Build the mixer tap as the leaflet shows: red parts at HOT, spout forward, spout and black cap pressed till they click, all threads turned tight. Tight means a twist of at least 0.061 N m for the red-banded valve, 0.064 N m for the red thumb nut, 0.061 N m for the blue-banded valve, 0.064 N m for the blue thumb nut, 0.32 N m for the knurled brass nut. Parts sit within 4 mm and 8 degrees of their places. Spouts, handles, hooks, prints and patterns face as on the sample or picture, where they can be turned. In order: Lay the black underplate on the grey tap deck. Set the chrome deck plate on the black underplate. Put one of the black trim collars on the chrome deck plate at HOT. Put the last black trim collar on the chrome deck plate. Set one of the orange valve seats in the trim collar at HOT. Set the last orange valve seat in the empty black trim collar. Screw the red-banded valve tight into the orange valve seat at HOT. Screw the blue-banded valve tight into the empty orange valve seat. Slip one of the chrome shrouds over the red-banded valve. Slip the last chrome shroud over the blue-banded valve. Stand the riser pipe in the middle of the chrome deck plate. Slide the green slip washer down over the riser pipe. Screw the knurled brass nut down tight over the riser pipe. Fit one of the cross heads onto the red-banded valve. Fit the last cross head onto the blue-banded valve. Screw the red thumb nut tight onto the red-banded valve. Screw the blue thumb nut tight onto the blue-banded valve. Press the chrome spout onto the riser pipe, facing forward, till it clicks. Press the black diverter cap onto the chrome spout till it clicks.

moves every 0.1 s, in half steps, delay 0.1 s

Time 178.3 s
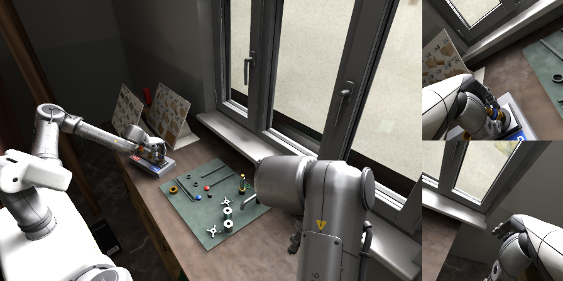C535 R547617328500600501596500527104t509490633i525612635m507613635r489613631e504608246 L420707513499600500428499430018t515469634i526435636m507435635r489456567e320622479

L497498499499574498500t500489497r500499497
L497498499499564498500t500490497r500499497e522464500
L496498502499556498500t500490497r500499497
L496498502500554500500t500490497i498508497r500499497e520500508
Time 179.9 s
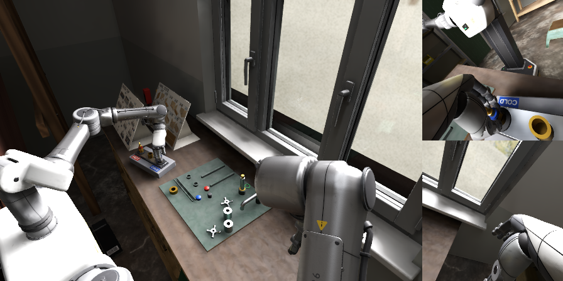C535 R548618328500600501596500527104t509490633i525612635m507613635r489613631e504608246 L420707513502600500513500599017t516468634i527434636m507435635r489454560e361635489

Lt500491497
Lt500491498
Lt500491498
L497498499500500500500t500491498
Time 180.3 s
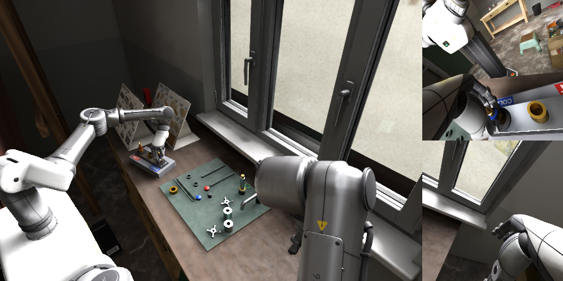C535 R548618328500600501596500527104t509490633i525612635m507613635r489613631e504608246 L420707513500600500526500596017t516468634i527434636m507435635r489454560e363636489

Lt500491498
Lt500491498
Lt500491498
Lt500491498
Lt500490498
Lt500490498
Lt500491498i498510497
Lt500492498i498508498m500504499
L496498502500502500500t500497499i499503499m500502499
L495498503500506500500t500501500i500499500m500499500
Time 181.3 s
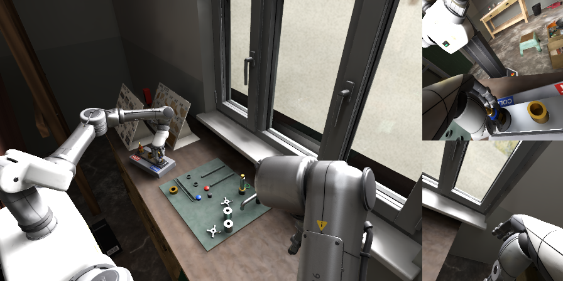C535 R548618328500600501596500527104t509490633i525612635m507613635r489613631e504608246 L420707513500600499527500596018t515468634i526434636m507435635r489454560e363636489

hold
L495498503501500502500t500501500
L496498500501484502500t500501500i500499500m500500499
L497500499500464500500t500502500i500498500m500499500
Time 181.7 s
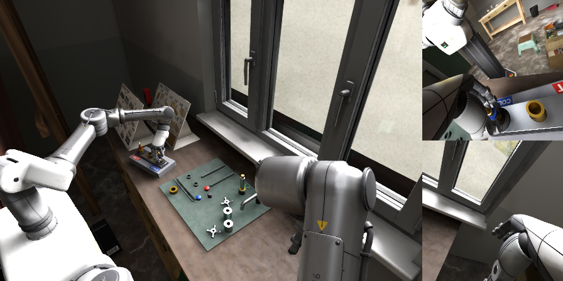C535 R548618328500600501596500527104t509490633i525612635m507613635r489613631e504608246 L420707513499600500524500597021t515470634i527433636m507432636r489454560e362636489

L497500499501434497500t499506499i500493499m500494499r500501502
L497498499502408499500t499507499i499491499m500490499r500501506e432486498
L496498500500394500500t499504500m500492500r500501507
L497498499499390498500t500501500i499497500m500497500r500501506e409472487
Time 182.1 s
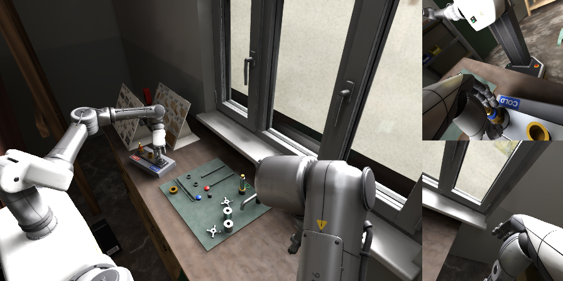C535 R548618328500600501596500527104t509490633i525612635m507613635r489613631e504608246 L419707513499600501454499589037t514476634i526423635m507423635r489455566e348633488

L499496498498392496500r500501505
L499496498501390497500t500499500m500501500r500501504
L497498499501396497500e424460473
L497498499501404497500
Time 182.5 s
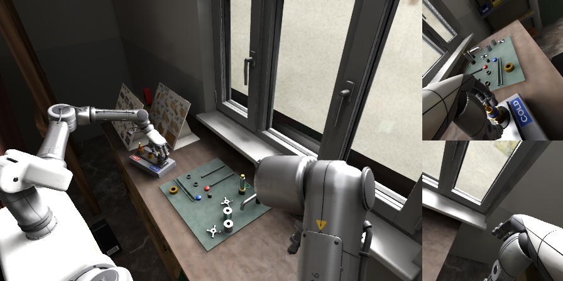C535 R547617328500600501596500527104t509490633i525612635m507613635r489613631e504608246 L419707514498600500404498529036t514475634i525424635m507423635r489456571e329625483

L499498498501414497500e462456477
L500498496501430497500
L500496496501440497500
L500498496501444497500e485494492
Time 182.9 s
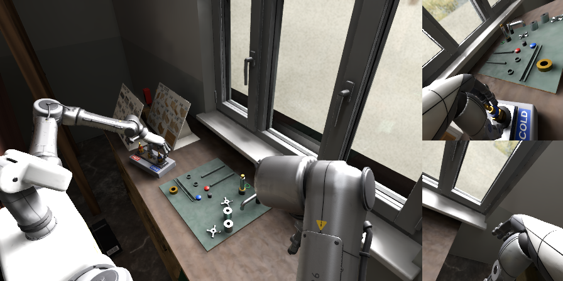C535 R548618328500600501596500527104t509490633i525612635m507613635r489613631e504608247 L419707514498600499402498483036t514475634i525424635m507423635r489456571e323618479

L500500496501442497500
L500500496501434497500
L501498497501430497500
L502498499502420499500
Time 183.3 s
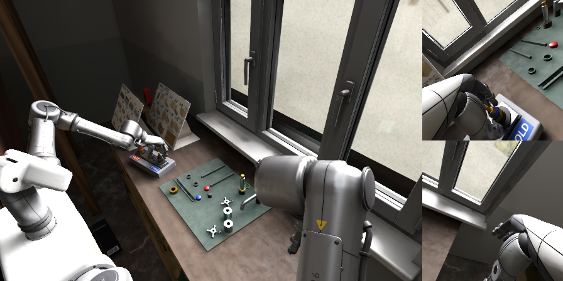C535 R547617328500600501596500527104t509490633i525612635m507613635r489613631e504608247 L419707513499600499426499433036t514475634i525424635m507423635r489456571e320621479

L502498499502406499500e541514520
L500498500502396499500
L500498500502392499500
L499500498501392502500e597512530
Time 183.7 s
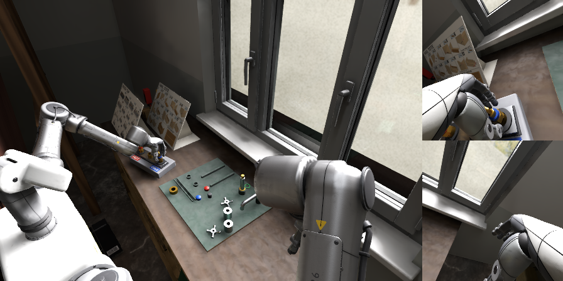C535 R548618328500600501596500527104t509490633i525612635m507613635r489613631e504608247 L420707513502600500495500400036t514475634i525424635m507423635r489456571e331624483

L498500496499392503500
L498498496499390503500e610506519
L498498496499390503500
L500498496500416504500
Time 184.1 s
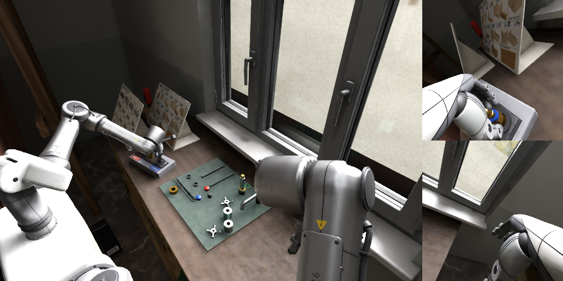C535 R548618328500600501596500527104t509490633i525612635m507613635r489613631e504608246 L420707514502600501562499422035t514475634i525424635m507423635r489456571e351626487

L500498496497460504500
hold
hold
hold
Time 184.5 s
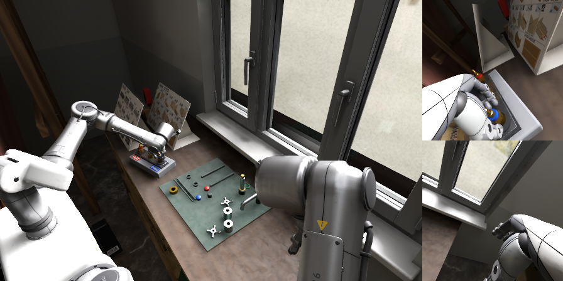C535 R547618328500600501596500527104t509490633i525612635m507613635r489613631e504608246 L420707513501600500575499434035t514475634i525424635m507423635r489456571e355627488

L499500498501502502500t500497500i500503500m500503500
Lt501496500i500505500m500504500
L499498498500504500500t501496500i500505500m500504500
L497498499499508498500t501496500i500505500m500504500
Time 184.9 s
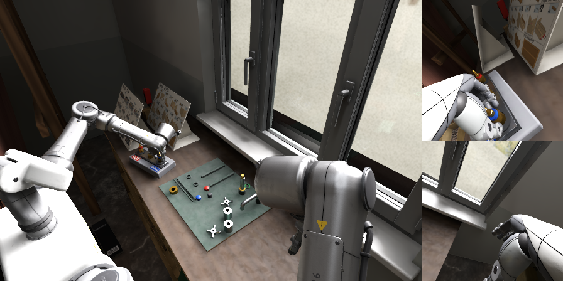C535 R548618328500600501596500527104t509490633i525612635m507613635r489613631e504608246 L420707513500600500574500432028t515472634i525428635m507427635r489456571e356627488

L497498499500516500500i500505500m500504500
L497500499500526500500t500501500i500505500m500504500
L497500499500554500500i500505500m500504500e462492496
L497500499499582498500i500505500m500504500
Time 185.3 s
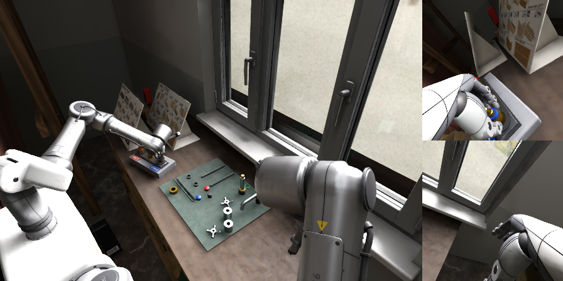C535 R548618328499600501596500527104t509490633i525612635m507613635r489613631e504608246 L420707513499600500548500412022t515472634i526434636m507432635r489456571e350626487

L497498499499596498500i500501500m500504500
L496498497499600498500t500497500i500502499m500501500e415492482
L498500496501600497500t501493499i499504499m500502499r500500499
L499498498501600497500t501489498i499507498m500503498r500500497
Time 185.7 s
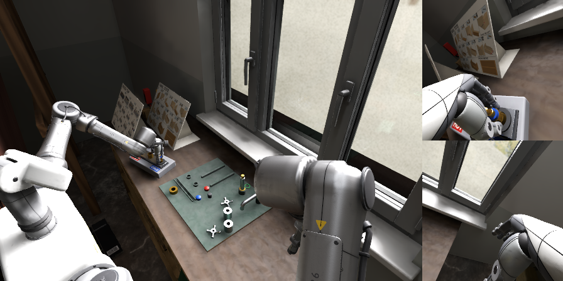C535 R547618328500600501596500527104t509490633i525612635m507613635r489613631e504608246 L420707513499600500486500401020t515470634i526434636m507434635r489456571e332624484

L498498496499600498500t501490498
L496498497499598498500t501489497i499508497m499505498r500500497e445484476
L496498497498592496500t500490497i498509497r500500497
L496498497498584496500t500491497r500500497e490474489
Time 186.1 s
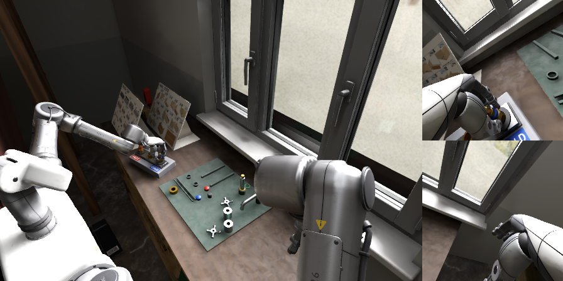C535 R548618328500600501596500527104t509490633i525612635m507613635r489613631e504608247 L420707513499600500423499436017t516467634i526434636m506435635r489456567e320621479

L497498499499574498500t500491498r500499497
L497498499499562498500t500492498r500499497
L497498499499552498500t500491498r500499497
L497498499500550500500t500491498r500499497
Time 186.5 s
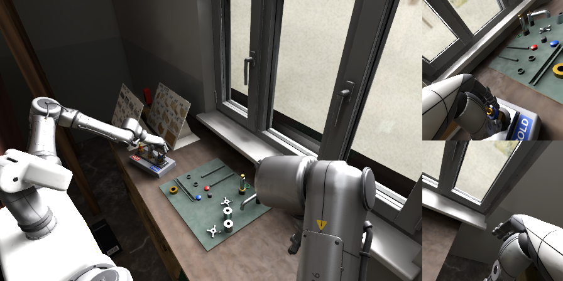C535 R548618328500600501596500527104t509490633i525612635m507613635r489613631e504608246 L420707513500600500402500480017t516468634i526434636m506435634r489455563e323615478

L497498499501556502500t500491498e518524513
L497498499499566503500t500491498i498510497r500499498e514554520
L495498498498572501500t499491498r500499499
L496498497497582499500t499492498
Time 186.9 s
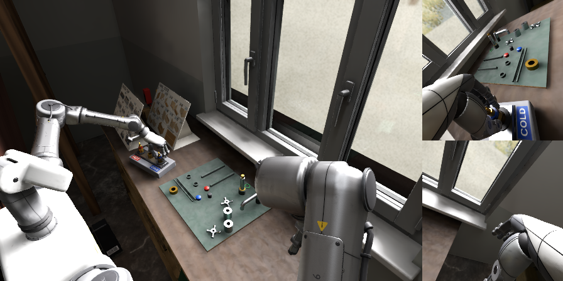C535 R548618328500600501596500527104t509490633i525612635m507613635r489613631e504608246 L420707513500600501406500534017t516467634i526433636m506434635r489454560e327622482

L496498497498594501500t499492498m501504499
L497498499498598501500t499492498i499511497e588536528
L497498499498600501500t499492498
L496498497499598503500t499492498
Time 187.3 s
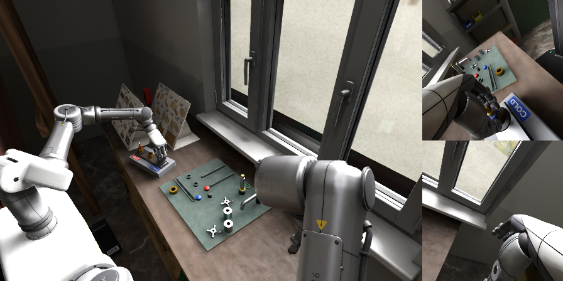C535 R548618328500600501596500527104t509490633i525612635m507613635r489613631e504608246 L420707513501600500454500589017t516468634i527434636m507435635r489453560e343630487

L495498498499598503500t499491498e596530513
L496500500501600502500t499491497e597512505
L496498500501594502500t499490497
L496498500501560502500t499491498
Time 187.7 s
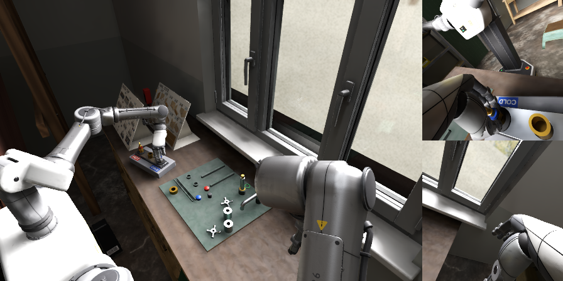C535 R548618328500600501596500527104t509490633i525612635m507613635r489613631e504608246 L420707512501600500517500599017t515468634i527435636m507435635r489453560e360634489

L496498502501522502500t499490498
Lt499490498
Lt499490497
Lt499492498i498507498m500503499
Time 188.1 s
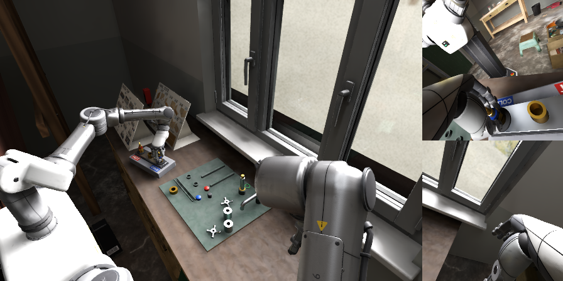C535 R548618328500600501596500527104t509490633i525612635m507613635r489613631e504608246 L420707512500600500527500596017t515468634i527435636m507435635r489453560e363635489

L495498503500502500500t500497499i499503499m500501499
L495498503500504500500t500501500i500500499m500499500
Li501500500
Lt500501500i500499500
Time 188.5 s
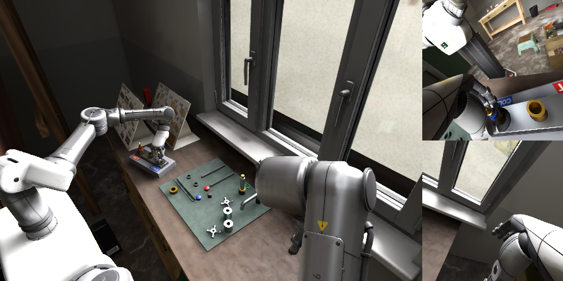C535 R548618328500600501596500527104t509490633i525612635m507613635r489613631e504608246 L420707513500600500529500596020t515470634i527433636m507433636r489453560e363635489

L496498502500482500500t500501500m500500499e496494497
L497500499500458500500t500503500i499498500m500498500
L497500499502430499500t499506500i500493500m500494500r500501503
L497500499502404499500t499507500i499490499m500490499r500502506e430486499
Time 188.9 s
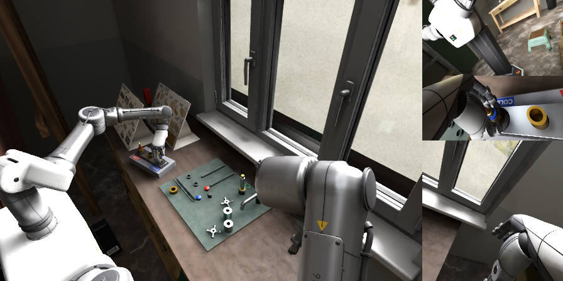C535 R548618328500600501596500527104t509490633i525612635m507613635r489613631e504608246 L420707513500600500500500600026t515473634i527430636m507430636r489454561e358634489

L497498499499392498500t499504500i499493499m500493499r500503507
L499496498499388498500t500501500m500497500r500502507
L499496498499388498500t500499500r500501505e404464478
L498496496501390497500
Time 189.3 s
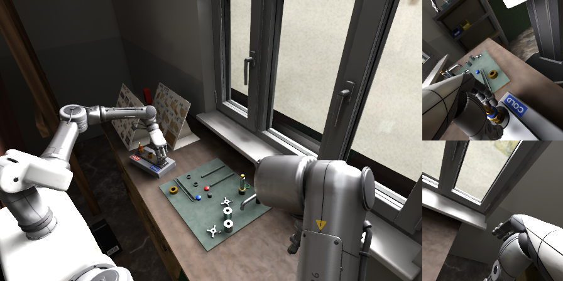C535 R547617328500600501596500527104t509490633i525612635m507613635r489613631e504608246 L419708513498600501421498562037t514476634i526423635m507423635r489457570e339627486

L499496498501398497500t500499500m500501500
L499498498500408496500r500500501e443464475
L499498498500418496500e464456478
L500496496500432496500
